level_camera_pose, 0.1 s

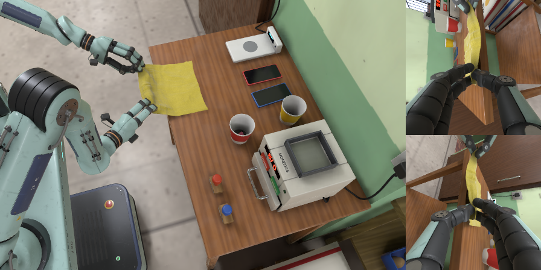R -183 959 591, 48 34 81, 43 -90 12, 0, tips 0 -7 177, 15 7 179, -15 8 178. L -238 959 772, 88 40 -26, -44 89 -12, 0, tips 0 6 177, 15 -7 179, -15 -7 179. Camera 1878, 1 89 45, 100 -1 0
R454740398548534581543410512000t500500500i500500500m500500500 L440740443588540474456589488000t500500500i500500500m500500500

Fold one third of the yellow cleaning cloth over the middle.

R454731397545540580549414515000t500524487i500480490m500483492 L440731443585545473450586486000t500477487i500519490m500519491
